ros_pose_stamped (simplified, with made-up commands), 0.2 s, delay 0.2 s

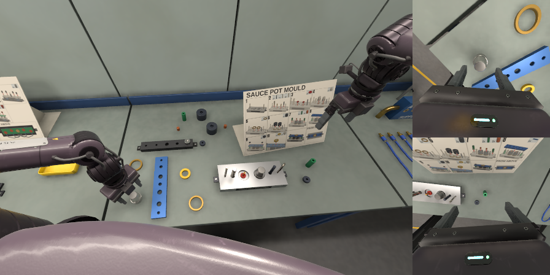R 600 -329 1132, 0 0 -100, 48 -88 0, 110. L 272 335 937, -1 0 -100, 94 -35 -1, 66. Base. Camera 128 16 1580, 57 12 -81, 21 -98 0
right_pose: {position: {x: 0.5998, y: -0.3294, z: 1.1325}, orientation: {x: 0.969, y: 0.245, z: -0.002, w: 0.001}}
right_gripper: {position: 0.1100}
left_pose: {position: {x: 0.2721, y: 0.3349, z: 0.9371}, orientation: {x: -0.821, y: -0.571, z: 0.002, w: 0.002}}
left_gripper: {position: 0.0662}
base: {forward: 0.0000, left: 0.0000, turn_left: 0.000}

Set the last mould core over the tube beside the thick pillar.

right_pose: {position: {x: 0.5983, y: -0.3293, z: 1.1336}, orientation: {x: 0.969, y: 0.245, z: -0.001, w: 0.001}}
left_pose: {position: {x: 0.2705, y: 0.3348, z: 0.9356}, orientation: {x: -0.821, y: -0.570, z: 0.002, w: 0.001}}
